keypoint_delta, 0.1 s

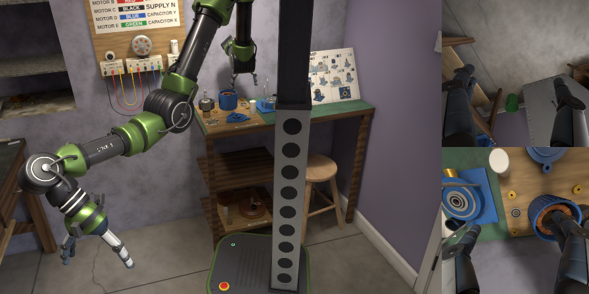R 96 666 1890, 1 100 -1, -98 0 -21, 119, tips 0 -68 145, 12 68 147, -12 67 147. L -305 597 579, 0 100 0, 98 0 -19, 126, tips 0 75 145, 12 -74 147, -12 -74 147. Base. Camera 806, -2 49 87, 100 5 0

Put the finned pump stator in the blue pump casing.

R465499500494501502504499500t500500500i500500500m500500500 L500500500500500500500500500 B500500500
